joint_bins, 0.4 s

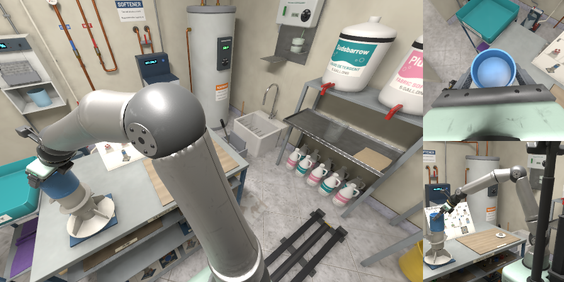R joints -16 19 17 100 14 20 154, 572 354 314, 48 49 -73, 71 -70 0, 88. Torso joints 535. Base. Camera 2 103 736, 65 -41 -65, -54 -84 0

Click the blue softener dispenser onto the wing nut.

126 124 126 124 127 135 129 246 128 128 128 128
